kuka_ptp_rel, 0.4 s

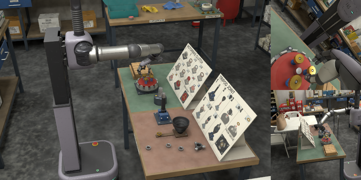R joints 92 4 66 57 134 95 50, 457 34 106, 0 0 -100, -100 7 0, 38, tips 12 14 104, 20 64 105, 5 65 106, -8 34 55. Torso joints 798. Base. Camera 97 -1825 1123, 13 85 -52, 99 -17 -2

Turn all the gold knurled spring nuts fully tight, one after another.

PTP_REL {A1 1.90, A2 -0.38, A3 -4.28, A4 9.14, A5 -15.07, A6 2.80, A7 -27.78}
GRIP(38.1)
